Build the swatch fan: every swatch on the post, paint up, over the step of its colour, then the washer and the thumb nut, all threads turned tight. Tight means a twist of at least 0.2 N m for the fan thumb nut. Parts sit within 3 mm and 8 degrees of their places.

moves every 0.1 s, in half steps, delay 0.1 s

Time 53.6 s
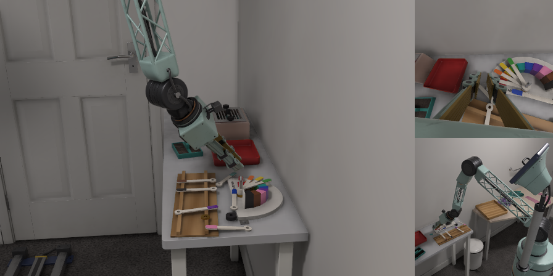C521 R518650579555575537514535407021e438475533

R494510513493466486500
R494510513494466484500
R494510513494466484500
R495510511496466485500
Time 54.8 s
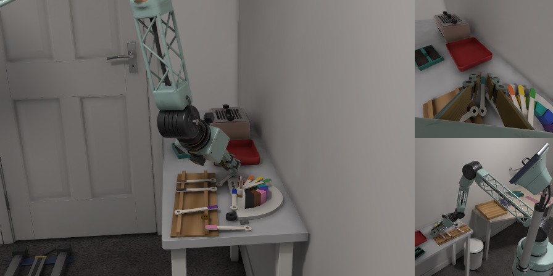C521 R515657587541564565583503445021e450489523

R499502502502494496500
hold
R500500500
R500500500500500500500
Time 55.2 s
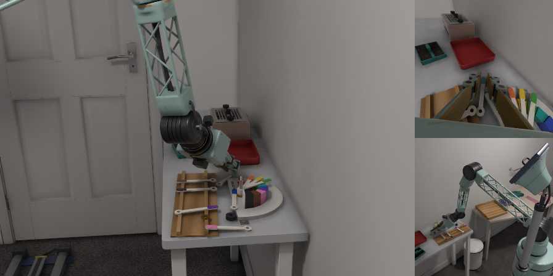C521 R515658588539562568586500450021e452491521

R502502501
R505508504
R508516508
R508518508
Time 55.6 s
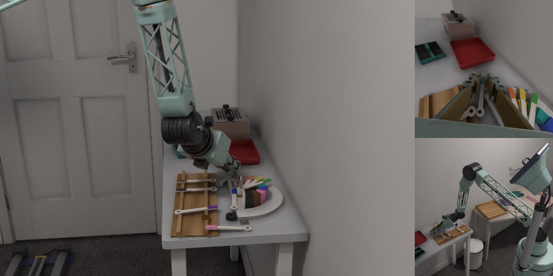C521 R516658588539562568586500450021e452492522

R503512503
hold
R500502500
hold
R500502500500502500489
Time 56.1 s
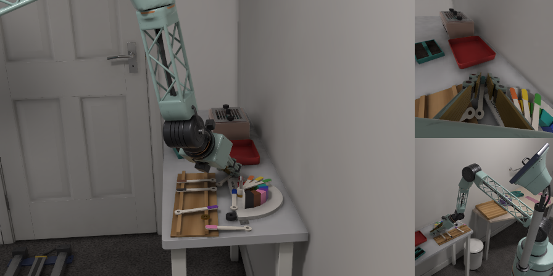C521 R516661589539562568586500450021e453495522

hold
R499500502
hold
hold
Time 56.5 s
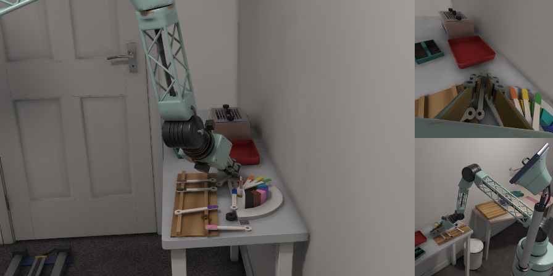C521 R517661589540562568586500449014e453495523

hold
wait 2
R503498503
R507498509
R510496517500504500500
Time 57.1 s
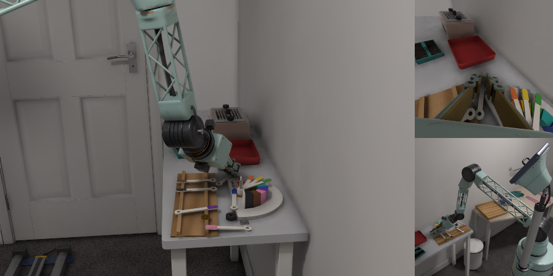C521 R517661589540562567586500449014e453495523

R511494520501510498500
R514492519501520498500
R516492513501528498500
R515496511502534496500
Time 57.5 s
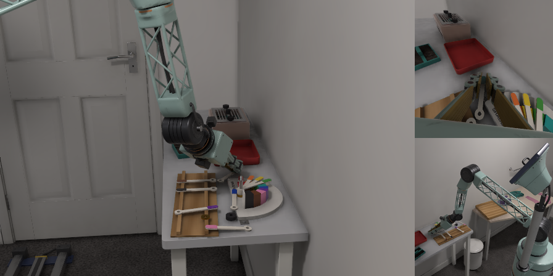C521 R519660593544562565582501443014e451494528

R515498506500538496500
R517500505500540496500
R515500504499540497500
R515500504499540497500
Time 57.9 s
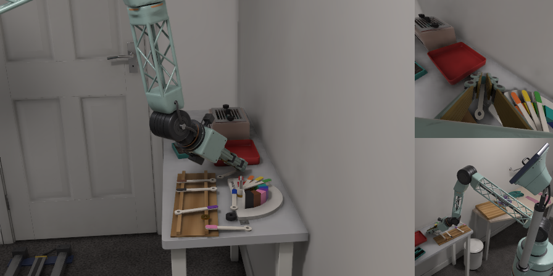C521 R523659595560560553566501425014e446494539

R515502504498540495500
R514504504498540495500
R511506505498538495500
R507506503499532497500
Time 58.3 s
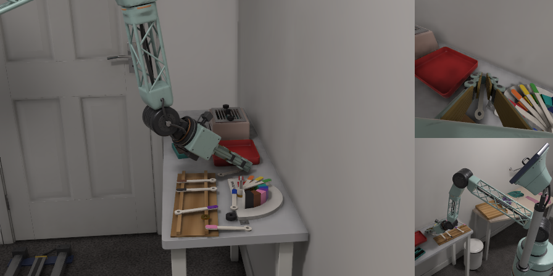C521 R526659596571559538546501411014e441495552

R506508502499526497500
R502506501
R502504501498506499510
R502502501500502500506
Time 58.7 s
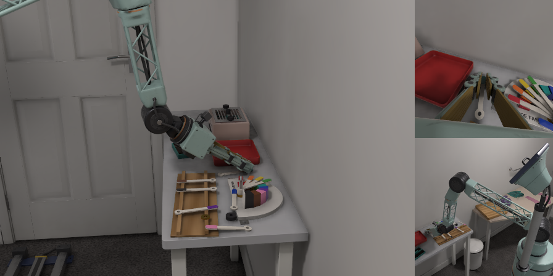C521 R528661596579558522527500404014e436498561

R500502500500502500500
hold
hold
R500500500
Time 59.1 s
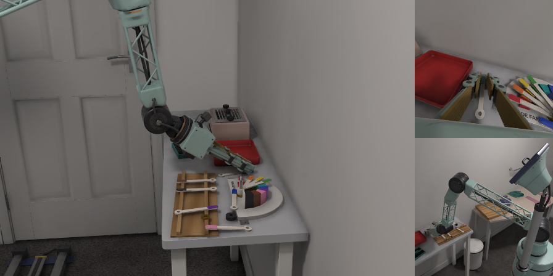C521 R528661596579558521526500403020e436498562

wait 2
R492494499
R480490496
R463484490
R450486485501500498497
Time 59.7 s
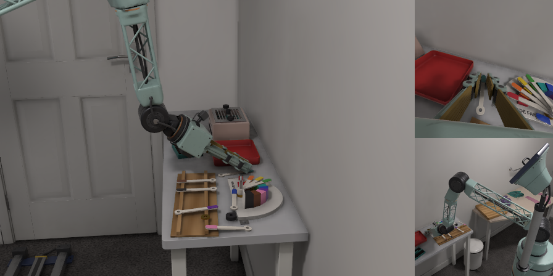C521 R525660596579558521526500403020e435497562

R444488484
R444494484499500497500
R455500487
R471502492
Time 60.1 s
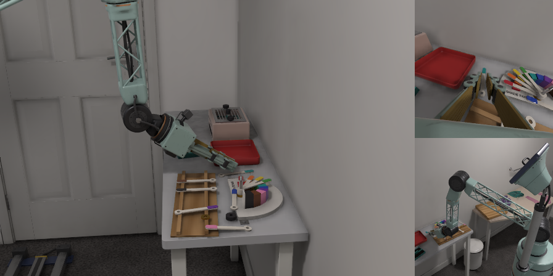C521 R513658592580556522527500404017e432493564

R488504497
hold
hold
hold
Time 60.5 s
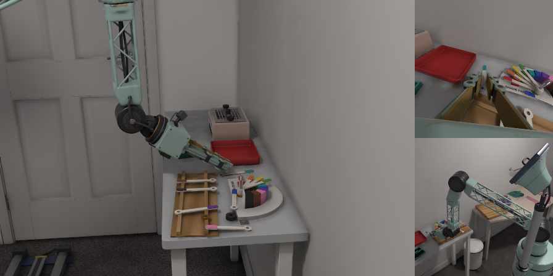C521 R510658592580556522526500404017e431493565

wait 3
R504510500
R508518501
R508518501
R504510502503500499500
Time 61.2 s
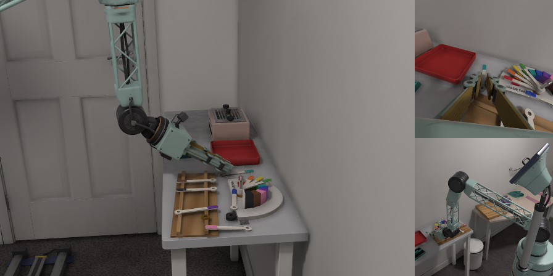C521 R511659592580556521526499403017e432495566

R502504501
R502502501
hold
R500500500500500500492
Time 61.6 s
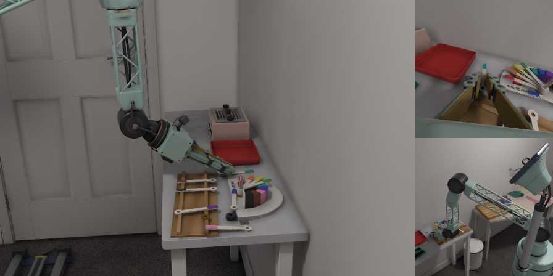C521 R512661592580556522526500403017e433497566

hold
hold
hold
hold
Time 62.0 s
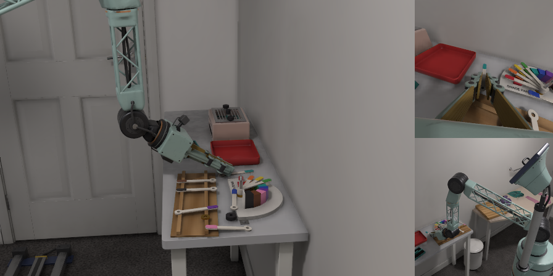C521 R512661592580556522526500403011e433497566

hold
R500500500500500500497
hold
hold
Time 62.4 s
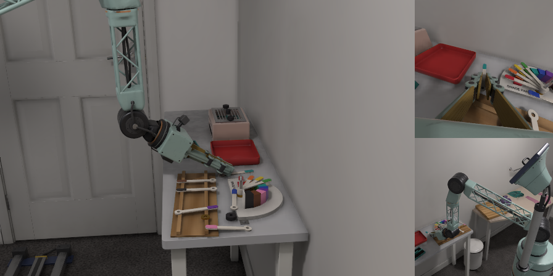C521 R512661592580556522526500403010e433497566

R502486496
R504470491499502497500
R507448473500502496500
R513438455502502496500
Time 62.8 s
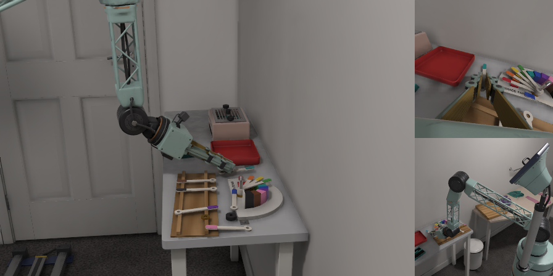C521 R512657591581555521525500403010e432494565

R521434431502502494500
R526442413501502492500
R529456402502502490500
R529468397502502490500
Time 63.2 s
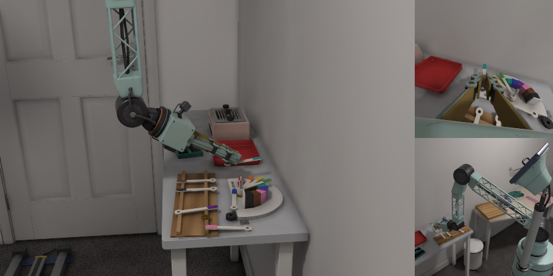C521 R516645577583552521524500403010e434484553

R529482402502502490500
R527494412502502490500
R519504436501502492500
R511508459502502494500
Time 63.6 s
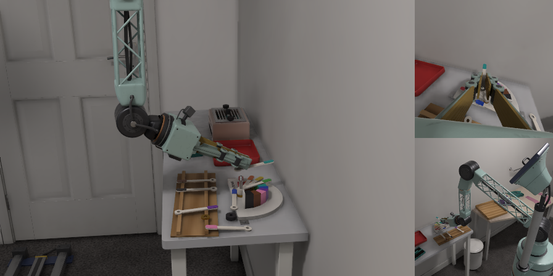C521 R523640555587546521523500403010e442483536

R503506482
hold
R500502500498502499500
hold
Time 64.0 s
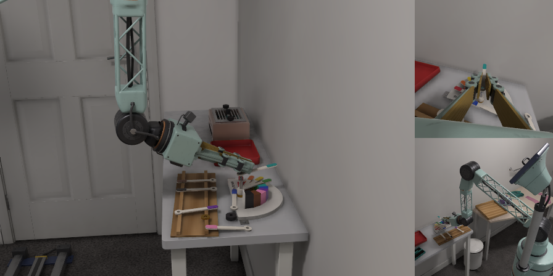C521 R523641551587544521523501403010e445486532

hold
hold
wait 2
R500504500
R502508501501502498500
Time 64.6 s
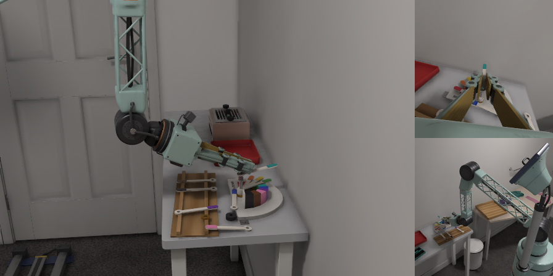C521 R523641551588544520522500402010e445486533

R502510501
R499510502
R498510499
R496514498
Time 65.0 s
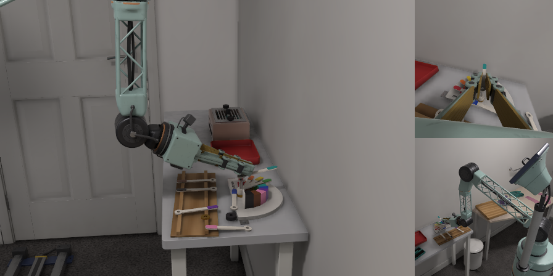C521 R524643551588543519521500402010e446489534

R496516498
R496516498
hold
hold
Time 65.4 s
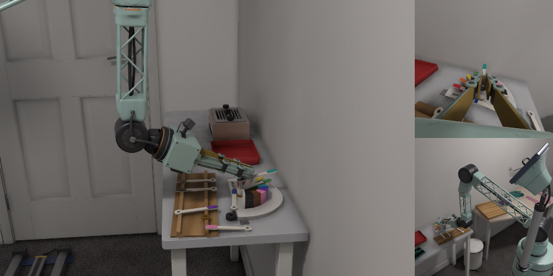C521 R524646551588543519521500402010e447492534

hold
R502512501497500518500
R508522501494500530500
R504520500495500522500
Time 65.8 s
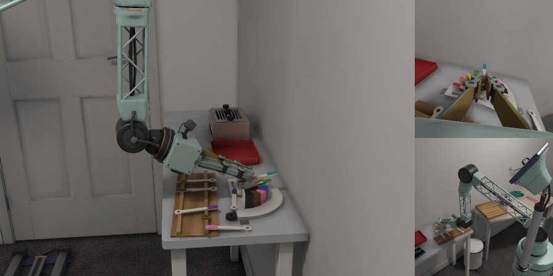C521 R524648551586547519521500402010e447490534

R502520501
R502516501
R500508500499498502507
hold
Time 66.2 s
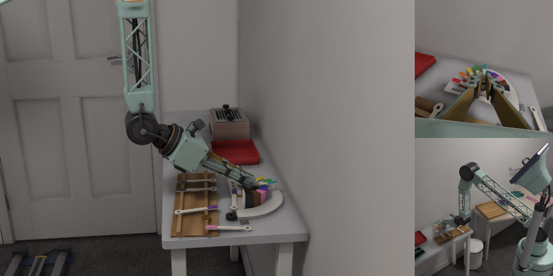C521 R525652552582555518521500402010e446488533

R500500500500500500500
R500500500
hold
hold
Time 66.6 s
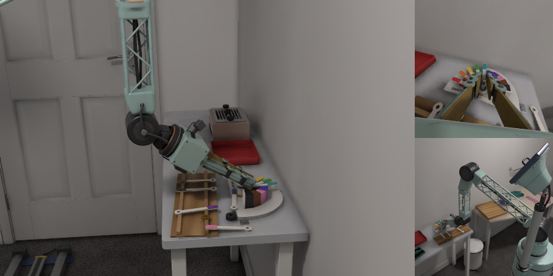C521 R525653552581556518522500402018e446488533

hold
R490492498
R480480496
R472466494497498503500
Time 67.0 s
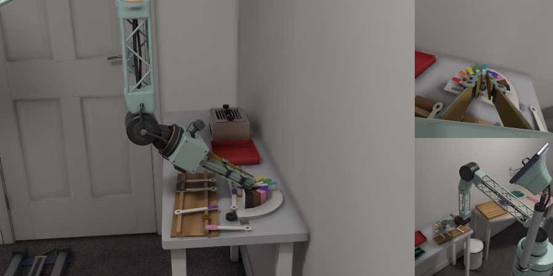C521 R524652551581556518522500402018e446487533

R470460494491494505500
R475458493485490509500
R483464495481484514500
R491468496477480518500
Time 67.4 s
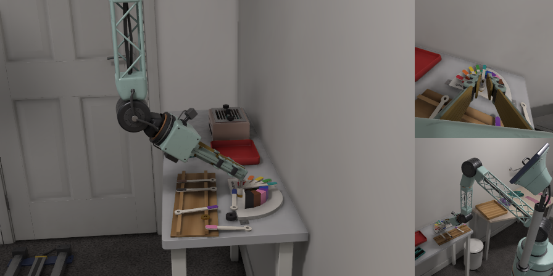C521 R518645550580558518525496403018e441476531

R495470496474478519500
R498474495474478519500
R499478493474476519500
R500488489476476520500
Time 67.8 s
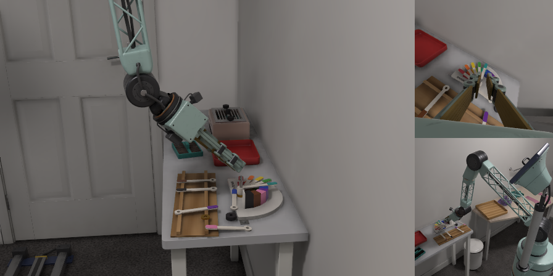C521 R516638549568571517542482411018e433463525

R499498487479476519500
R501510487479474519500
R500516489479474519500
R501522492480474522500
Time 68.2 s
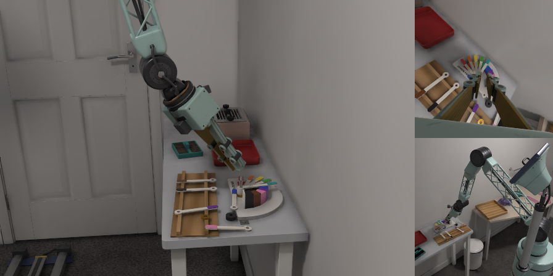C521 R516637546555582516560474425018e431457520

R501526494481474520500
R501526494482474521500
R499526497482474521500
R500526496485472520500
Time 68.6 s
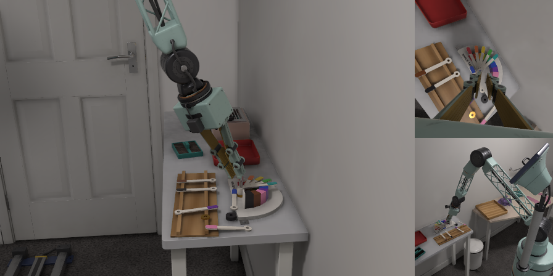C521 R516642545539591512578475442018e433459519

R500524496485472520500
R499522497487472520500
R500526500487472520500
R501526498488472519500
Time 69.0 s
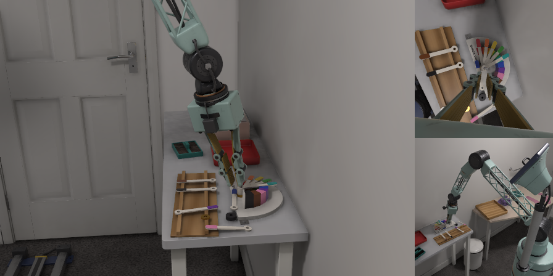C521 R516647544522597508591483463018e437465519

R501524498489472519500
R498524499490474518500
R500524500491478516500
R500518500495484511500
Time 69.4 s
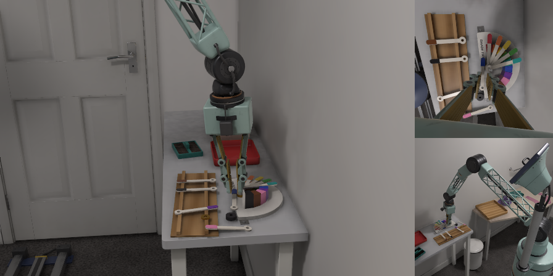C521 R516652544508600503598493482018e443474521

R501512498498490506500
R499508497499496502500
R499502502
hold
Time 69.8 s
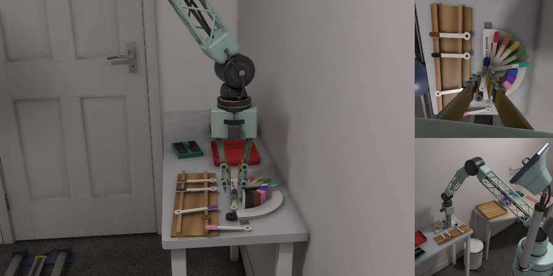C521 R516656544500600500600500493018e445479522

hold
R500510500
R500520500
R502520501
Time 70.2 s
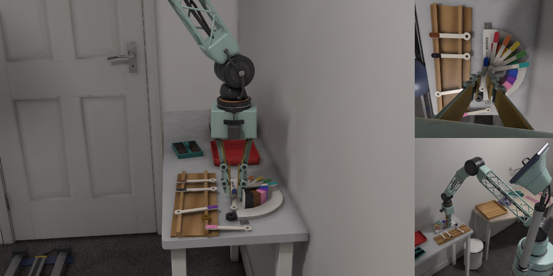C521 R516656544500600500600500493018e446480522

R500512500
R500506500
hold
hold
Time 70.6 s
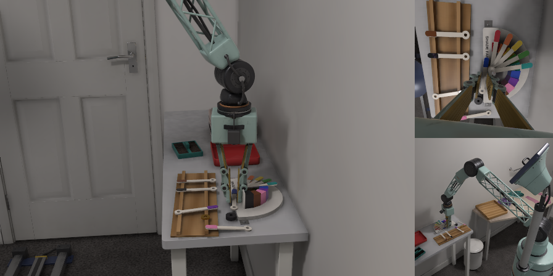C521 R516659544500600500600500493018e447482522

R500502500500500500491
hold
hold
hold
hold
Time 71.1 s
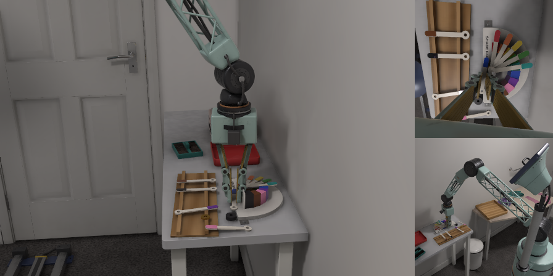C521 R516659544500600500600500493011e447482522

R500502500500500500497
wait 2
R496488500
R491474501
R487458501500504500500
R486450503500510500500
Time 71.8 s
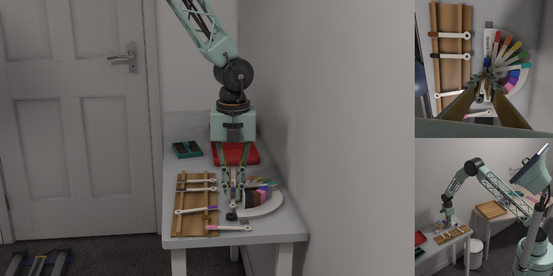C521 R515658544500600500600500493011e445479522

R488452502502520501500
R491460501502528501500
R499472502504532502500
R503478503504536502500
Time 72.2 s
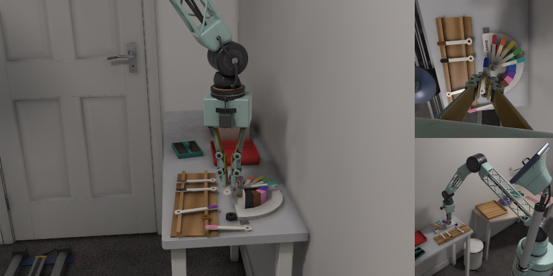C521 R513647544501600501598499479011e441471521

R510480502503538499500
R512482503503538499500
R513484506503536499500
R517488505503536499500
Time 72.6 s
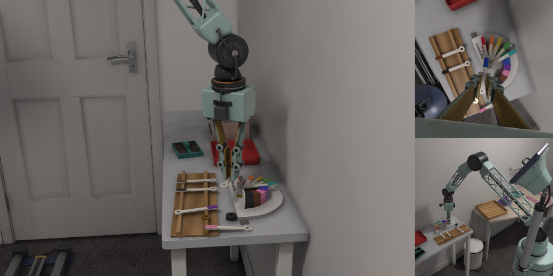C521 R514642545502600503588499453011e439468520

R519490506503536499500
R520490504503536497500
R519494506503536497500
R519494506503536497500
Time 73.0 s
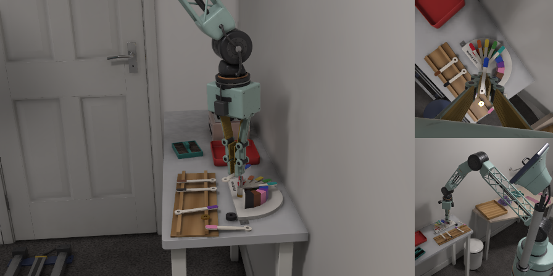C521 R518640546504600504572500430011e439468519

R521496507502536496500
R522498505502538496500
R522498505502538496500
R522500505502536496500
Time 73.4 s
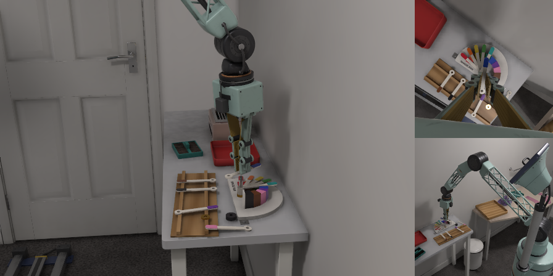C521 R522639547507600504553500415011e439468520

R521500507502536494500
R521502507501536494500
R520504504500536496500
R520504504500536496500
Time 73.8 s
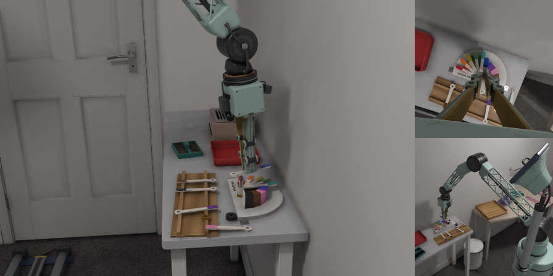C521 R527639548510599503527500404011e440470521

R517506505500534496500
R515506506500530496500
R511508505501522498500
R506504501501514498500
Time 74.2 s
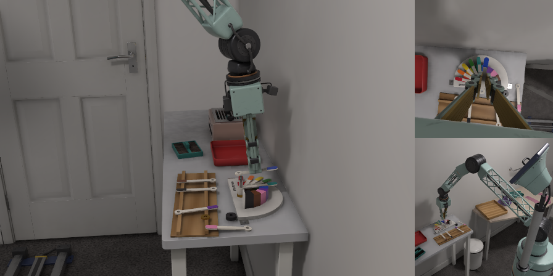C521 R531640550513599500498500400011e441473524

R503502499
hold
hold
hold
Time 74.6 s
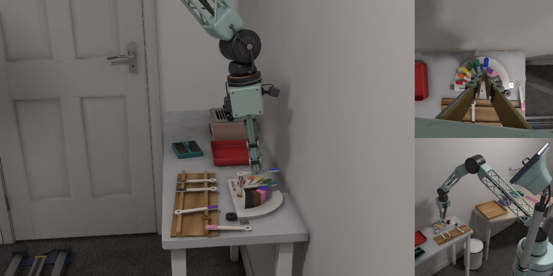C521 R532641550514599499491500400011e441473524

hold
hold
R500504500
R502508501
R502510501
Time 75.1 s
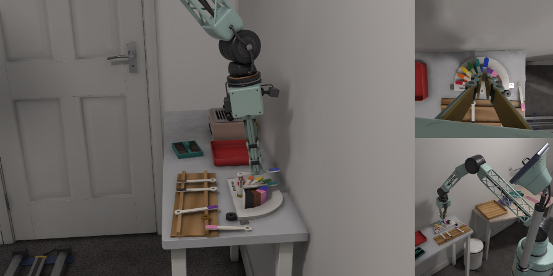C521 R532641550514599499491500400011e441474524

R500510500
R497512501
R496514500
R496516500
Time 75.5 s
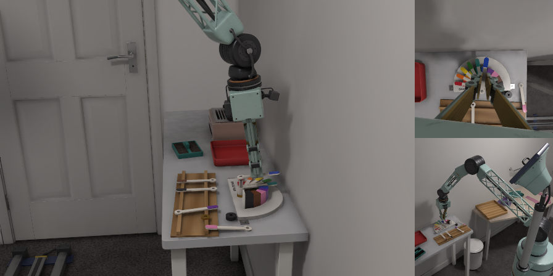C521 R532644550514599499491500400011e442475524

R496514500
R497512501
hold
hold
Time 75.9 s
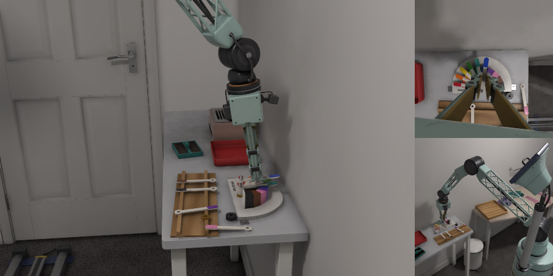C521 R532646550515599499491500400011e443476525

R501518498501500509500
R503534499502500516500
R503534499501500513500
R500516500501500503506
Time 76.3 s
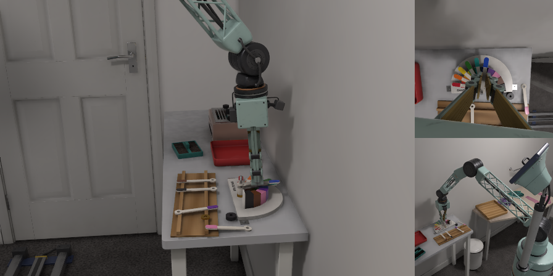C521 R533651550506600499491500400011e446482524

hold
hold
hold
hold
